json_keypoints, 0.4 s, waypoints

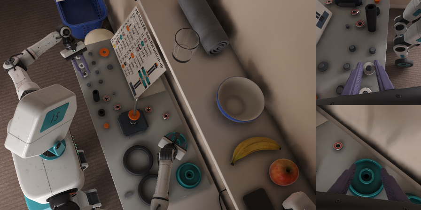R 630 -66 90, 51 34 -79, 56 -83 0, 67. L 307 484 48, 17 -59 -79, -96 -27 0, 32. Base. Camera 186 -373 1586, 26 32 -91, 92 -38 13
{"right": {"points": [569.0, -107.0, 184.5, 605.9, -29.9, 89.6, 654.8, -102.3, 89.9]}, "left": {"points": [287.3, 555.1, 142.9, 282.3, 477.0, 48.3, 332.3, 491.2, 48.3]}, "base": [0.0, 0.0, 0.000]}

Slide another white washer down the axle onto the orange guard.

{"right": {"points": [569.0, -107.1, 184.5, 605.9, -30.0, 89.6, 654.8, -102.4, 89.9]}, "left": {"points": [319.1, 456.9, 253.8, 326.4, 380.5, 159.2, 365.6, 395.9, 159.1]}, "base": [-0.1, 0.0, 0.000]}
